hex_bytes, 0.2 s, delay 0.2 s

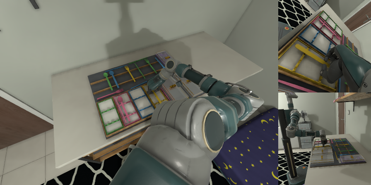R 92 615 426, 0 100 8, -92 3 -38, 1, tips 17 34 106, 19 57 108, 6 45 65, -10 42 58, -22 41 52. Base. Head -56 55. Camera 657, 0 82 57, 100 0 0

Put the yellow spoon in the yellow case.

7EF8068058087E7800FE8800800800800800800800800800800800800800800800800800800800800
